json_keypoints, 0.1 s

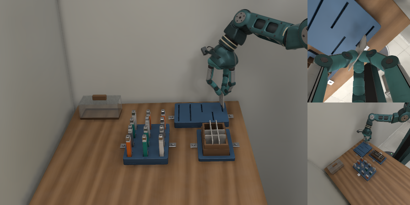R 436 28 93, 0 0 -100, -57 -82 -1, 0, tips 0 -10 152, 6 4 152, -6 4 152. Base. Camera -398 1017 686, 69 -57 -44, -66 -75 -6
{"arm": {"points": [436.0, 27.7, 213.5, 442.3, 36.5, 93.5, 430.6, 20.0, 93.4], "thumb": [0.0, -10.5, 152.0], "index": [6.3, 3.7, 151.7], "middle": [-6.5, 3.7, 151.8]}, "base": [0.0, 0.0, 0.000]}

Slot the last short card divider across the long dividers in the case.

{"arm": {"points": [420.1, 53.5, 221.4, 423.3, 64.5, 101.5, 416.6, 45.7, 101.3], "thumb": [0.0, 0.2, 146.4], "index": [-6.1, -3.4, 144.1], "middle": [5.7, -3.8, 143.6]}, "base": [-0.2, 0.0, 0.000]}
